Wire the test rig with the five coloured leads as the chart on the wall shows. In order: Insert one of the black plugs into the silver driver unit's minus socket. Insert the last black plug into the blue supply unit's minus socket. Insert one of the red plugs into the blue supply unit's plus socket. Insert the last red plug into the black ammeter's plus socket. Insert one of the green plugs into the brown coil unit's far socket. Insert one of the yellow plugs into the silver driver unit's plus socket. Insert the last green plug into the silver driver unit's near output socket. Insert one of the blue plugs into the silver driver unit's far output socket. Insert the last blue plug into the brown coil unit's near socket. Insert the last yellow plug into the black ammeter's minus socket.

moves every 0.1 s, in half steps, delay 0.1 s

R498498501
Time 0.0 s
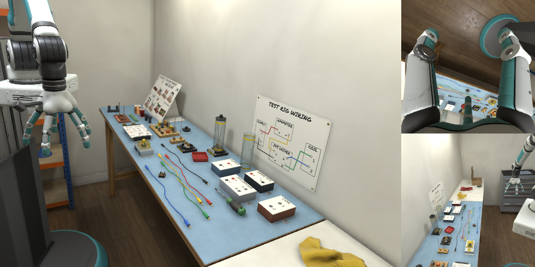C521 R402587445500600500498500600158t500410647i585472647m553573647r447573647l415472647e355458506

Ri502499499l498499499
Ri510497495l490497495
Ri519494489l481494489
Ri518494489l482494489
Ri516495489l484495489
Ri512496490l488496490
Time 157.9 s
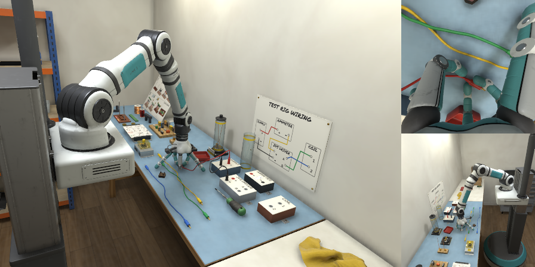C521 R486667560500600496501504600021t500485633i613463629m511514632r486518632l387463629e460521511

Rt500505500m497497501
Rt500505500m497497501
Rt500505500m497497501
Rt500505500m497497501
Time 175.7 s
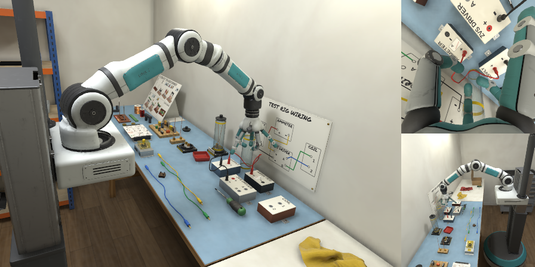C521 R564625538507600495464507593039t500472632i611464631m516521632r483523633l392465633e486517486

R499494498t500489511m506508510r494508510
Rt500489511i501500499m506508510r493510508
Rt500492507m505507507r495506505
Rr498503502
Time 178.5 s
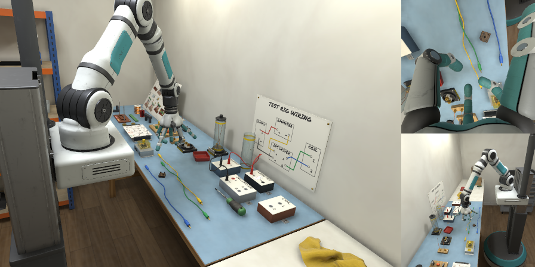C521 R474636554507600494428509568043t500470633i613463629m517524633r483524633l387463629e447495496

R474576516
R485548510
R494520502
R499504498502500499500
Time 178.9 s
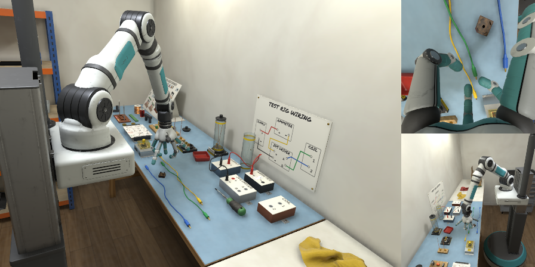C521 R469654559506600494425509565043t500470633i613463629m517524633r483524633l387463629e447507507

hold
hold
R499510498
R499526498
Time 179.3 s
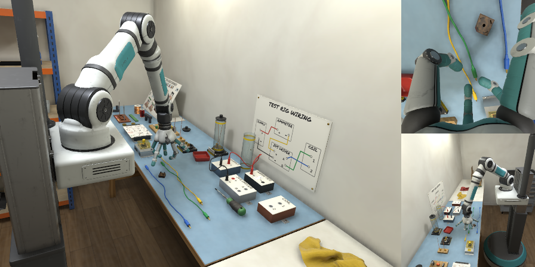C521 R469655559507600494425509565043t500470633i613463629m517524633r483524633l387463629e447507508

R499536498
R500540497501498502500
R500534497
R500526497
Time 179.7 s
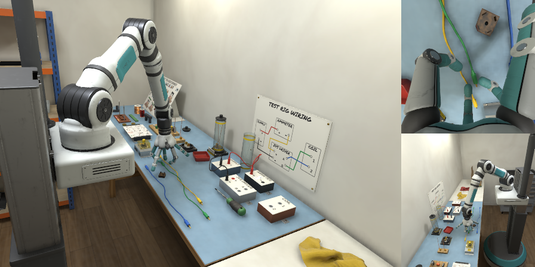C521 R469662559506600494424509565043t500470633i613463629m517524633r483524633l387463629e448513511

R499520498
R499514498
R500506497
hold
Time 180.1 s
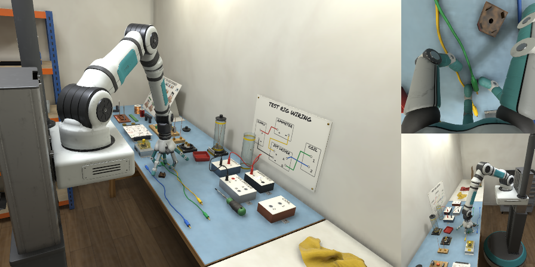C521 R468667559506600495424508564043t500470633i613463629m518524632r483523632l387463629e449516513

hold
Rt500504500m498498501r501498501
Rt500506500m497497501r502497501
hold
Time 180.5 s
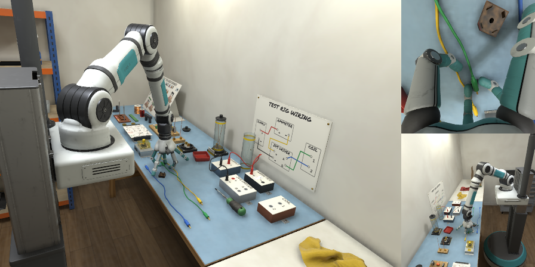C521 R469667559506600495424508564040t500472633i613463629m517523632r483523632l387463629e449516513

Rt500505500m497497501r503496501
Rt500504500m497497500
Rt500504500m497497500r503496500
Rt500504500m497496500r503496500
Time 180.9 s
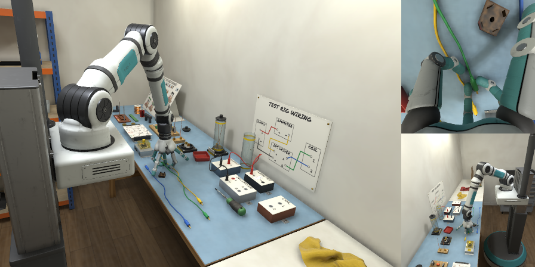C521 R469667559506600496424508564030t500478633i613463629m514519632r486520632l387463629e449516513

Rt500504500
Rt500504500m501501501r503496501
Rt500505500
Rt500505500r503496500
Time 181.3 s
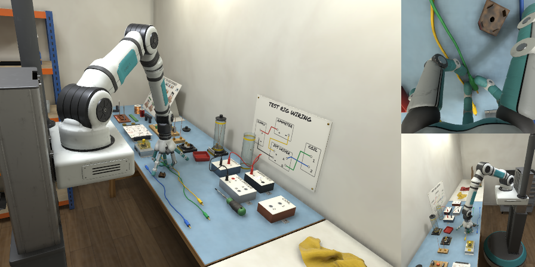C521 R469667559506600496424508564023t500483633i613463629m513517632r487517633l387463629e449516513

Rt500505500r503496500
Rt500505500r503496500
Rt500505500r503496500
Rt500505500r504496500
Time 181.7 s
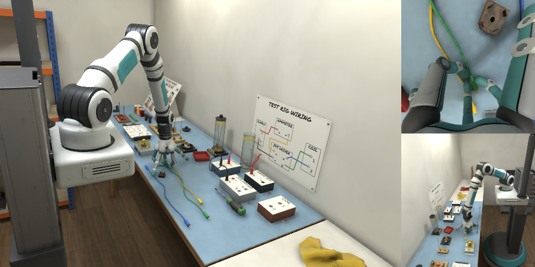C521 R469667559506600496424508564018t500489633i613463629m514517632r489514633l387463629e449516513

Rt500505500
Rt500505500r504496500
Rt500505500r504496500
Rt500505500
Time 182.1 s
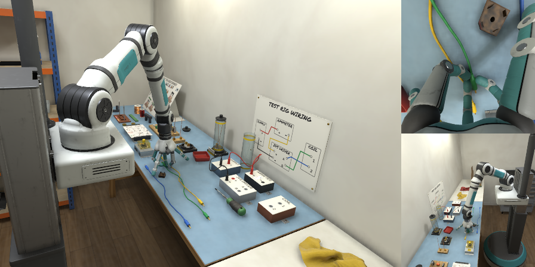C521 R469667559506600495424508564011t500495633i613463629m514517632r491511633l387463629e449516513

Rt500504500r504496499
Rt500503500r505496499
Rt500500499
Rr505496500
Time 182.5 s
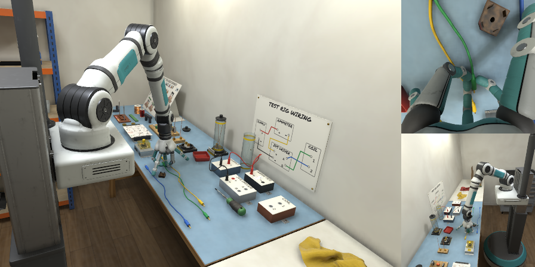C521 R469667559506600495424508564008t500498634i613463629m515518633r492508634l387463629e449516513

Rr505495501
Rr506495501
Rt500501499r506495500
R498502491r506495499
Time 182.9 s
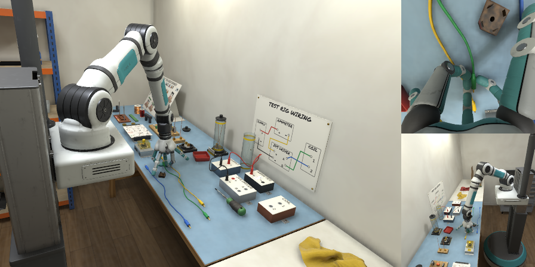C521 R469667560506600495424508564008t500495634i613463629m515518633r494505635l387463629e449516513

R499498493t500502498r506495499
R499492493t500504497m498499499r504498498
R499484493t500508493i496501503m496496497r506495494l504501504
R499474496t500511490i494502505m494493495r508493491l506502505
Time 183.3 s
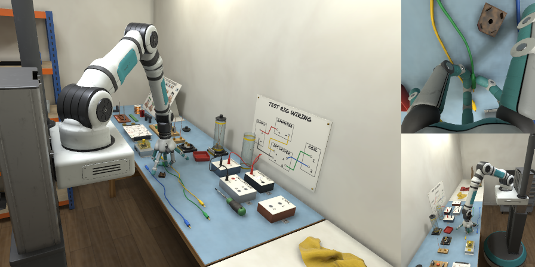C521 R469666559506600495424508565008t500494635i613463629m514518633r494504636l387463629e449516513

R499468498t500512489i494502505m494493494r509491490l506502505
R499474498i494502505l506502505
R499486498t500507493i494502505m497497497r506495494l506502505
Rt500502497i494502505m499500500r504499498l506502505
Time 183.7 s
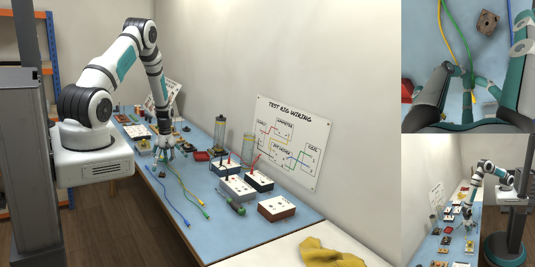C521 R469660559506600495424508564006t500496634i606465635m513517632r494504635l394465635e448512510

R500498497i494502504l506502504
Rt500501497i495502504m499499499r504500497l503501502
Ri498501501l501500500
Rl501500500
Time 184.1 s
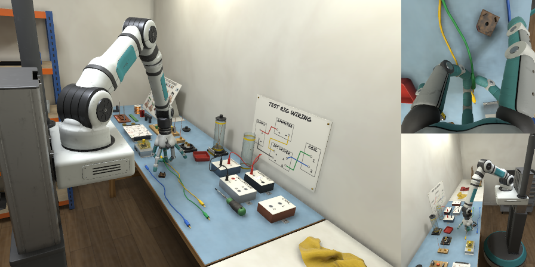C521 R469660559506600495424508564008t500494633i600468640m513518633r494505635l400467639e448511510

Ri501500499l500500499
Ri502499499l499500499
Ri502499499r503500499
R499492498
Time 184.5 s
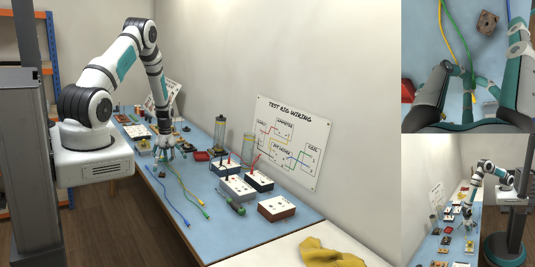C521 R469660559506600495424508564008t500494632i601467639m514518633r494505634l400467639e448511510

R499486498l499500500
R500482497
R500482497t500501499
R499488498
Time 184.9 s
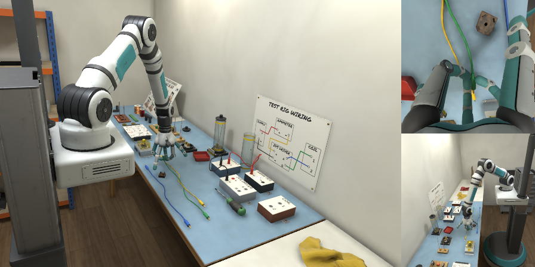C521 R469658559506600495424508564008t500495632i601467639m514518633r494505634l399467638e448510509

R497494497
Rt500501498
hold
hold
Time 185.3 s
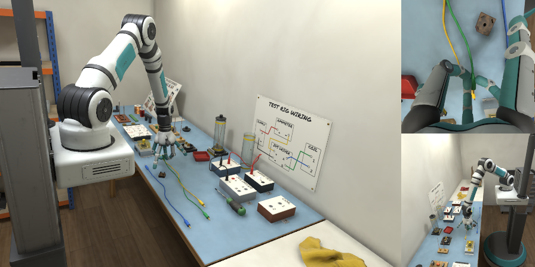C521 R468657559506600495424508564008t500494632i601467639m514518633r494505634l399467638e447509509

hold
hold
hold
hold
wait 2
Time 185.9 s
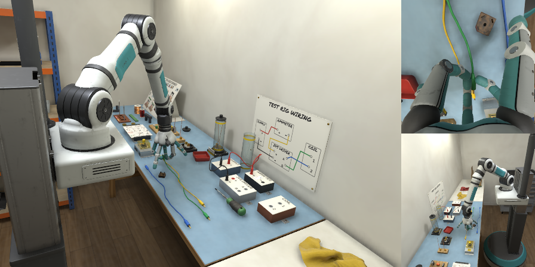C521 R468657559506600495424508564008t500494632i601467639m514518633r494505634l399467638e447509509

hold
hold
hold
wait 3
R494510499502496499500
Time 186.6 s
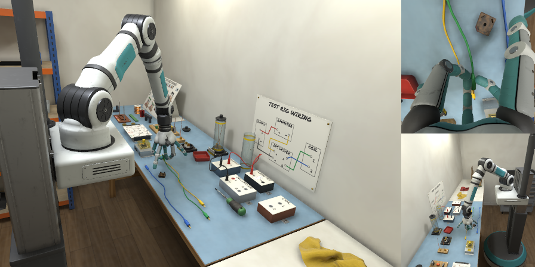C521 R468657559506600495424508564008t500494632i601467639m514518633r494505634l399467638e447509509

R489522499502492499500
R486534499500490500500
R487538497500488500500
R493532498
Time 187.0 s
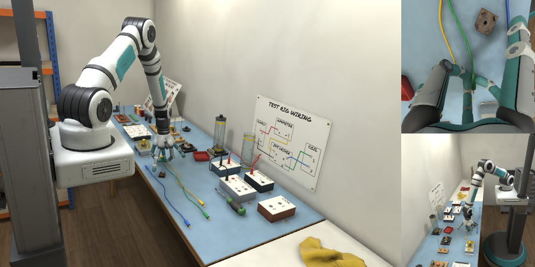C521 R467662559507600495421508561008t500494632i601467639m514518633r494505634l399467638e447512511

R497518497t500501499i501500499r503501499
R499508496t500497500i503499497m499499499r500504499l497499498
Rt500488501i507498494m499500500r495510500l492497494
Rt500482501i510497492m500501500r492515500l489496491
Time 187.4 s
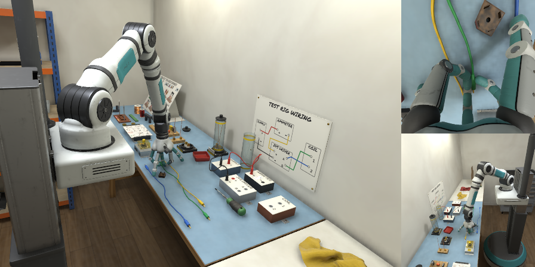C521 R466666559507600495419508558008t500493632i602467637m514518632r494505633l398467638e447515513

R499500498502500499500r492515501
Rt500492500i506498495r494512501
Ri502499498r496508501
R500498497m499501500r499502500l499500499
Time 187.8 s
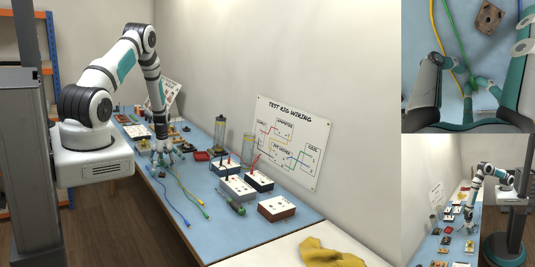C521 R466667559507600495419509558031t500476633i612464630m514518632r486519632l388463630e447516513

R500496497t500498500m501503500r499502500
R500488497t500495500m503506500r497504500
R500476497t500494500m504506500r497503500
R505454491500510500500t500496500m503504500r498502500
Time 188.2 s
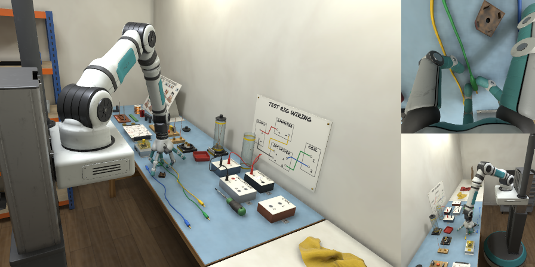C521 R466666559507600496419509558036t500474633i613463629m515521632r484523632l388463629e447515513

R508442485500518500500
R505460488500512500500
R501486494
hold
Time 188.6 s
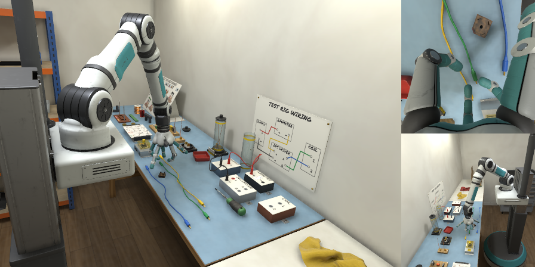C521 R467657557507600495424508565044t500470633i613463629m517524632r482525632l387463629e446508508

hold
R500508500500496500500
R501520504500492500500
R501530507500488500500
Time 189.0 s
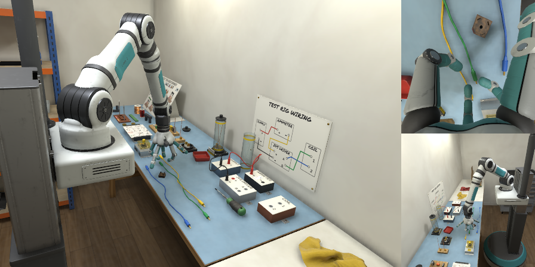C521 R467658558507600495423509564044t500470633i613463629m517525632r482525632l387463629e446509509

R499532506500486500500
R500528500
R500522497500498500500
R500518497
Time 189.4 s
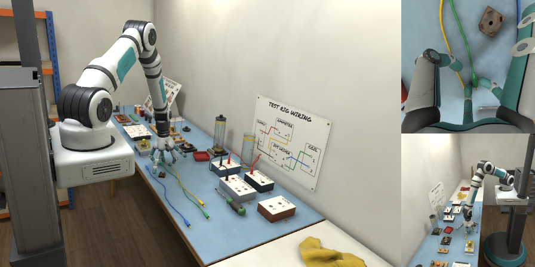C521 R467665559507600495418509557044t500470633i613463629m517525632r482525632l387463629e447514512

R499514498
R499506498
Rr500500501
Rm500501502
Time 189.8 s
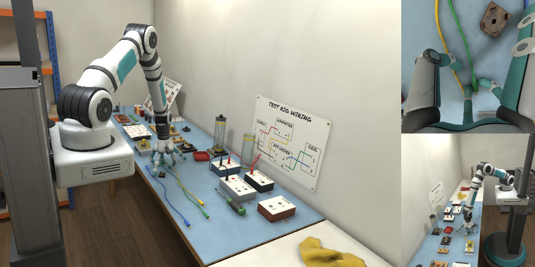C521 R467667559507600495418509557043t500470633i613463629m518523631r483524631l387463629e448516513

Rt500503500
Rt500506500m498498502r502497502
Rm497498501r502497501
Rt500505500m497498501r502497501
Rt500504500m497497501r503497501
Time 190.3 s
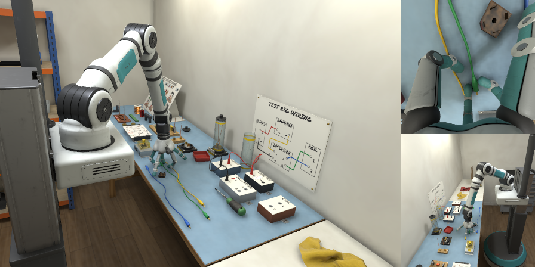C521 R467667559507600496418508557037t500475633i613463629m517522632r484522632l387463629e448516513

Rt500504500r502497501
Rt500504500m498497501r502497501
Rt500504500m497497501r502497501
Rt500504500m497497501r503497501
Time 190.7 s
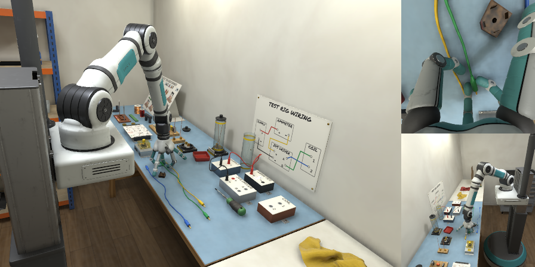C521 R467667559507600496418508557028t500480633i613463629m514519632r486518632l387463629e448516513

Rt500505500m500502501r503497501
Rt500505500r503497501
Rt500505500r503497501
Rt500505500m501502501r503497501
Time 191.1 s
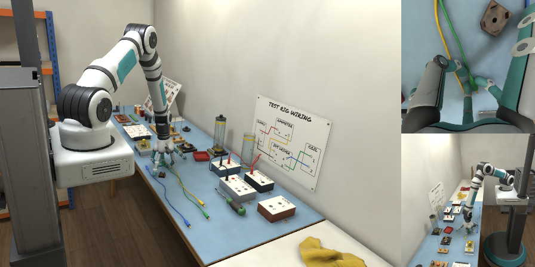C521 R467667560507600496418508557021t500485633i613463629m513517632r488515632l387463629e448516513

Rt500505500r503497501
Rt500505500r503497500
Rt500505500r503497500
Rt500505500r504497500
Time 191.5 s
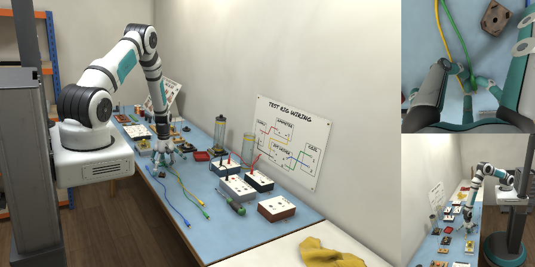C521 R467667560507600496418508557015t500491633i613463629m514518632r490512632l387463629e448516513

Rr504497500
Rr504497500
Rr504497500
Rr504497500
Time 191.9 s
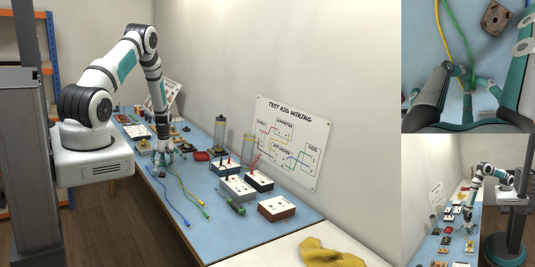C521 R467667560507600496418508557009t500496633i613463629m514518632r492508632l387463629e448516513

Rr504497501
Rr505496501
Rr503499500
Rt500504496i498501502m497499499r503498497l502501502
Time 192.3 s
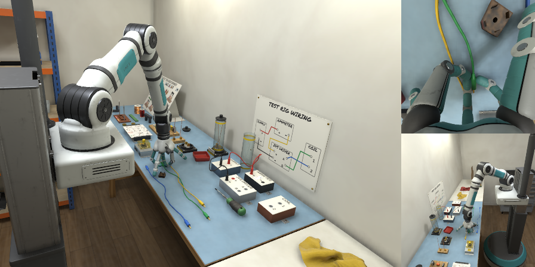C521 R467667560507600496418508557008t500495634i613463629m515518632r494505634l387463629e448516513

Rt500508493i494502505m495496497r505496494l506502505
Rt500510491m494494495r506494492
R498498494i494502505l506502505
R499490496i494502505r507494494l506502505
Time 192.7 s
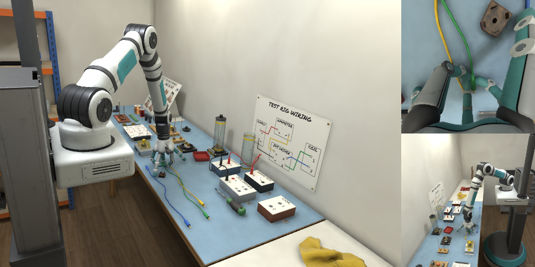C521 R467667559507600495418509557006t500497632i608465633m513516631r493506632l392465633e448517513

R500482497i494502505l506502505
R500476497i494502504l506502504
R499472496i494502504l506502504
R499470496i494502504m495496497l507502504
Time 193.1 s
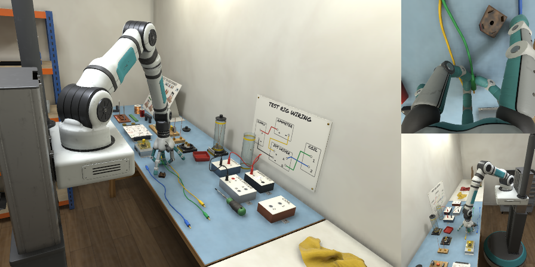C521 R467664559507600495418509557006t500497632i601467638m513516631r493506632l399467639e447514512

R499478498i493502504l507502504
Ri493502504l507502504
Ri494502503l506502503
Ri495502503l505502502
